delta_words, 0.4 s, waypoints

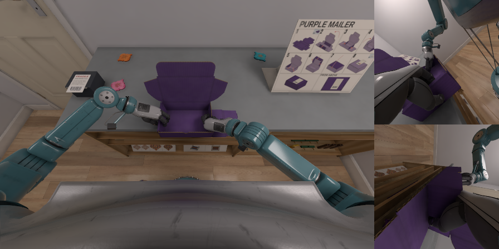R 104 501 291, -2 61 79, -100 -1 -2, 0, tips 14 38 124, 22 50 124, 6 50 124. L -115 488 251, 23 97 1, -97 23 0, 10, tips 16 -37 122, 22 -62 125, 4 -63 124. Base. Head 0 63. Camera 1281, 0 89 45, 100 0 0

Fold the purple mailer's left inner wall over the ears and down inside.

R right 3 down 10 away 1 tipaway 0t505529486i497482491m499490495 L right 1 up 2 away 1 tipright 5 close 10t502477491i499518494m500507498 B500500500
